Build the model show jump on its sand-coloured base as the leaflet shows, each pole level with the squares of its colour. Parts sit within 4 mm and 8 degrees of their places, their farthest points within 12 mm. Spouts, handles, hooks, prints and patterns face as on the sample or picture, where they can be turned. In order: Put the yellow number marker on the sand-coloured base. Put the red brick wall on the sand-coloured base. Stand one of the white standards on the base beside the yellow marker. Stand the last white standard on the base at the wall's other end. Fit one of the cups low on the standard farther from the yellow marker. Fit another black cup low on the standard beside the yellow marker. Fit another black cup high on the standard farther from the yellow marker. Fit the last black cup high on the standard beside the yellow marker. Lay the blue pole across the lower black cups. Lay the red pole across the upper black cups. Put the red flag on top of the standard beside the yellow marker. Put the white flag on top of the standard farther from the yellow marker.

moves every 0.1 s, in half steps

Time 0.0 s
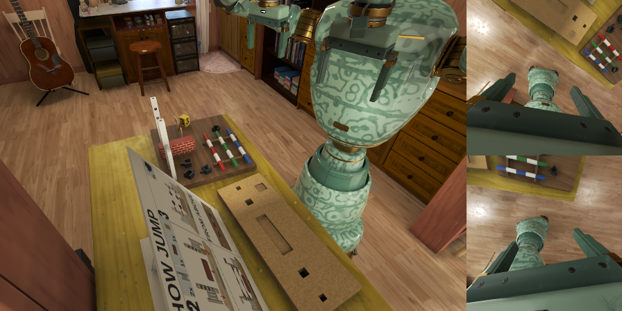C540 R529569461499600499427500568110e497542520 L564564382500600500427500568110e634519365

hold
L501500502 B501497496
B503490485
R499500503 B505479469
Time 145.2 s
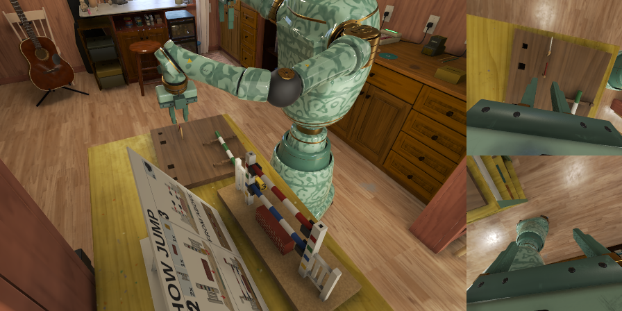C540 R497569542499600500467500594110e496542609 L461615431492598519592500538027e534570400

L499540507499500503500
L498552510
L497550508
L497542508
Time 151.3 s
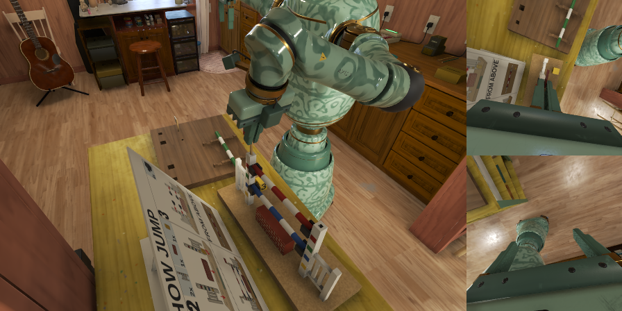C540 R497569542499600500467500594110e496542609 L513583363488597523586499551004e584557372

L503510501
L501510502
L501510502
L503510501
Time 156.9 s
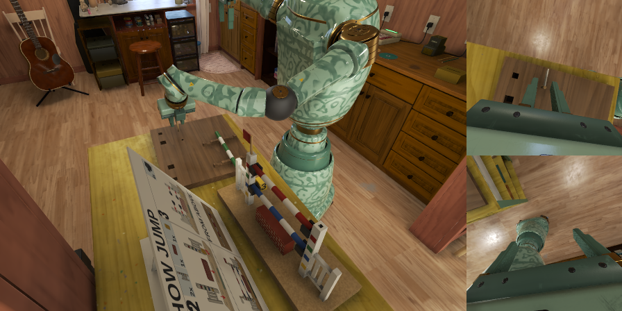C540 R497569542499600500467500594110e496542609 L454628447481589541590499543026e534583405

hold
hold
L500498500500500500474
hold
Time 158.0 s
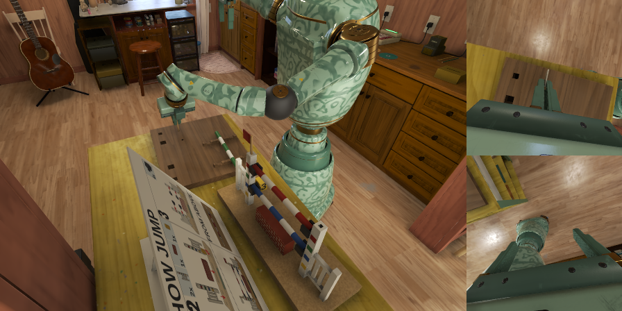C540 R496569542499600500467500594110e496542609 L454625447481589541590499543004e534582405

L500462496500496500500
L502452480500488500500
L505440461500478500500
L508428442503468501500
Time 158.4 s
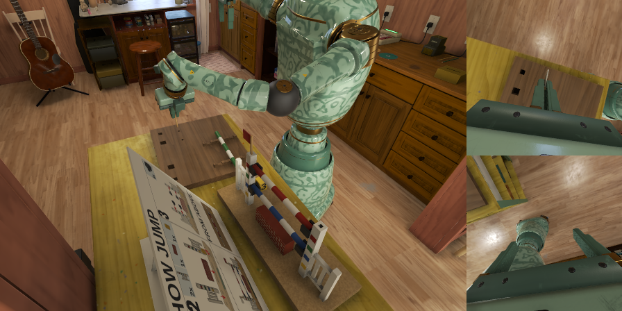C540 R496569542499600500467500594110e496542609 L454616442478589539586500551004e535577401

L510422431503460501500
L513424423500454500500
L516428420500448500500
L520434418500446500500
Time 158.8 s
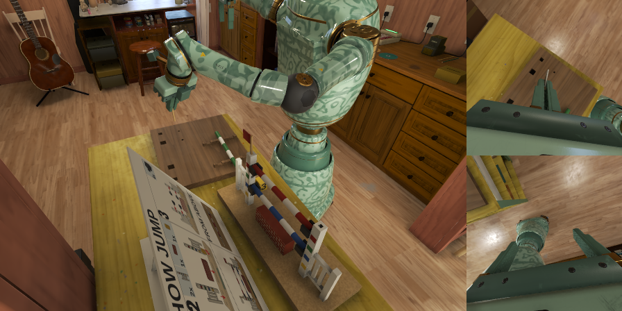C540 R497569542499600500467500594110e496542609 L456602429467589531569500573004e543569391

L525440416500444500500
L531448413500442500500
L535454412501440502500e552462463
L537460413501438502500
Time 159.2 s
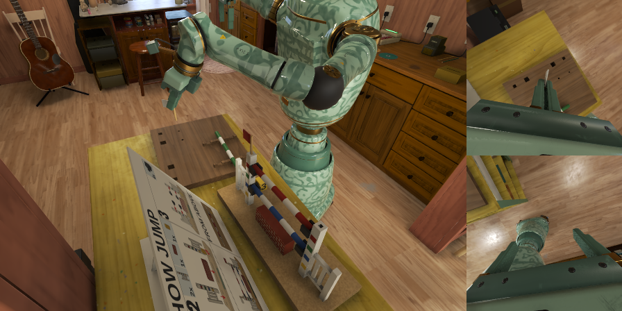C540 R497569542499600500467500594110e496542609 L462589408456589513528500596004e554561383

L541464411500438500500
L544468414500438500500
L548472413500436500500
L551476414500436500500
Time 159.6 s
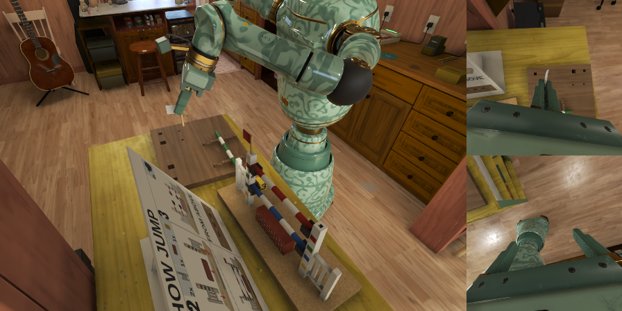C540 R497569542499600500467500594110e496542609 L470583392453588495488500599004e564556378

L553480413500436500500
L554482417498436501500
L555484419498434501500
L559484417500434500500
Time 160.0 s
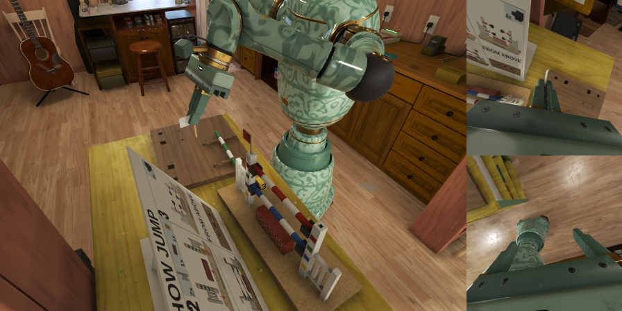C540 R497569542499600500467500594110e496542609 L482578372462588471440500580004e571553375

L561486418500436500500
L564486419500436500500
L565488421498438501500
L567488422497438499500
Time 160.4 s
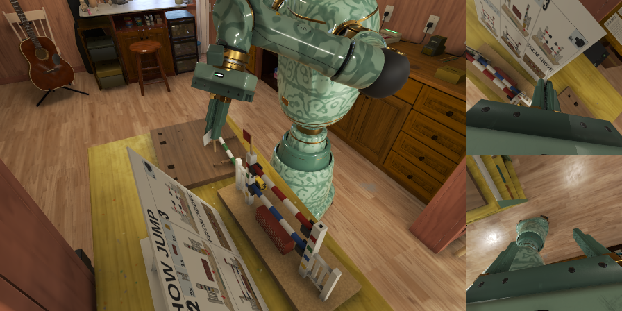C540 R497569542499600500467500594110e496542609 L495575354478588457410499544004e576550374

L571490425499438498500
L573492426500440500500
L577492425498442501500
L581492425497444499500
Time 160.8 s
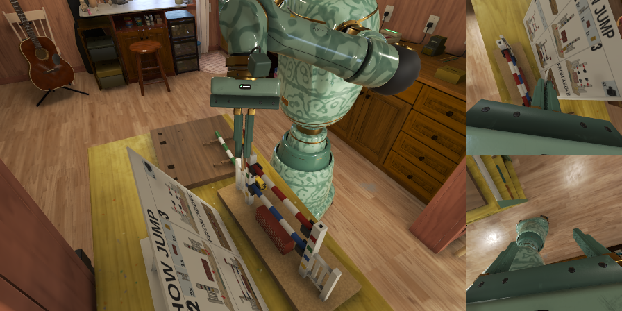C540 R497569542499600500467500594110e496542609 L511574338499588452400500502004e580548374

L584494430499446498500
L587496433499448498500
L590498434499454498500
L586504440497460499500
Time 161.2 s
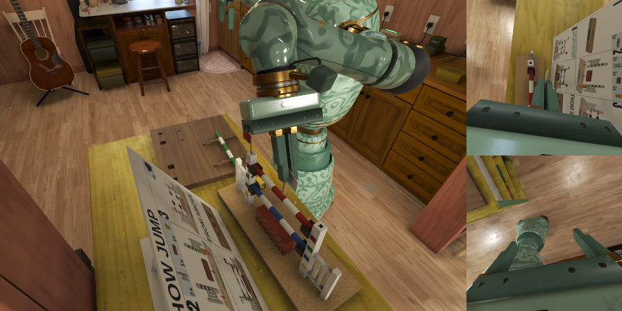C540 R497569542499600500467500594110e496542609 L529573324518587455406501465004e584548373

L578512448497468499500
L559518465500480500500
L535520481500490500500
L516514491
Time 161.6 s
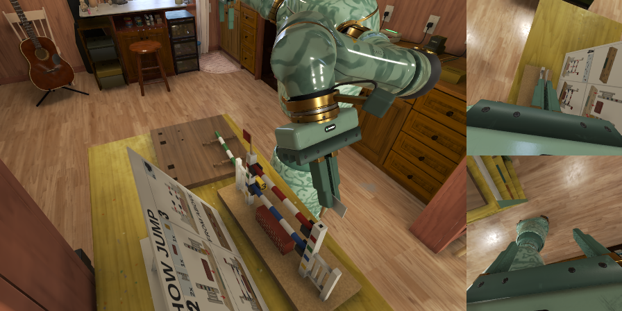C540 R497569542499600500467500594110e496542609 L541576316525587458413500450004e589550372

hold
L500500500500500500500
hold
hold
L501498502
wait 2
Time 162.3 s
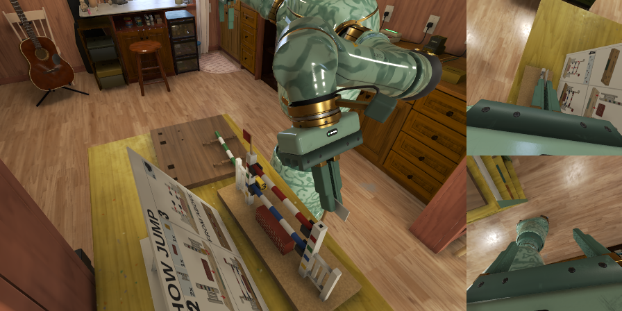C540 R497569542499600500467500594110e496542609 L542577315525587458414500449004e589550372

hold
L500508500
L499514498
L499512498
hold
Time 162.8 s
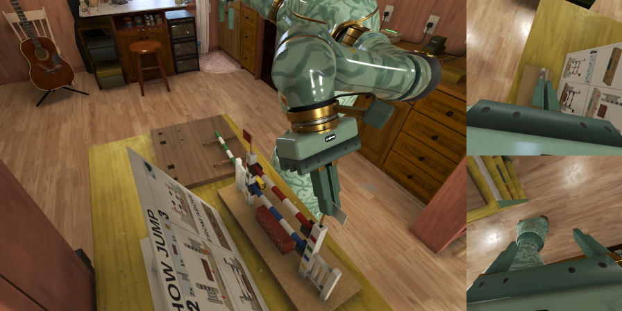C540 R497569542499600500467500594110e496542609 L541579315525587458414501449004e589551372

hold
L503498501
hold
hold
hold
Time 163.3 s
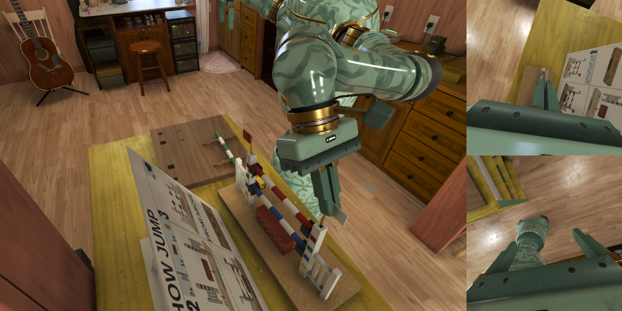C540 R497569542499600500467500594110e496542609 L542579315525587458414500449004e589551372

L500500500499502503500
L500502500
L503504501
L501508502
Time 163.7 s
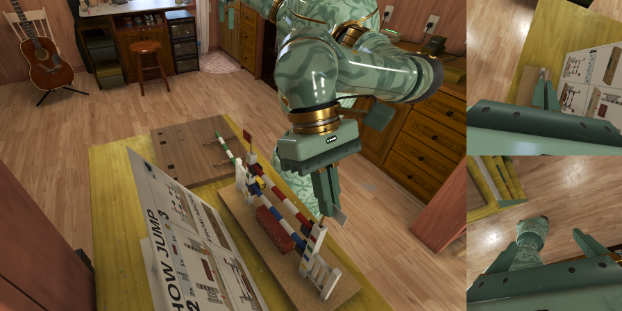C540 R497569542499600500467500594110e496542609 L542580315524587457413499450004e590552372

L500510500
L502510499
L502510499500502500500
L501510502
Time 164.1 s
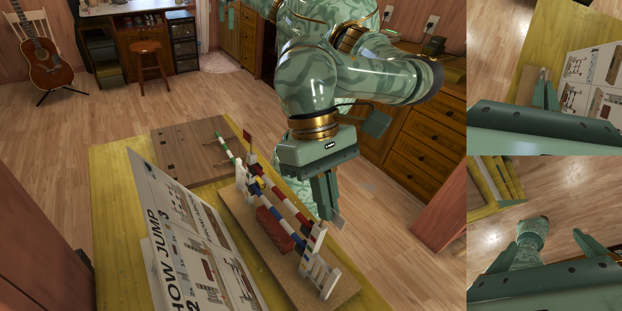C540 R497569542499600500467500594110e496542609 L542583315524587457413499451004e591553371

L501510502
L500510500
L500510500
L500510500
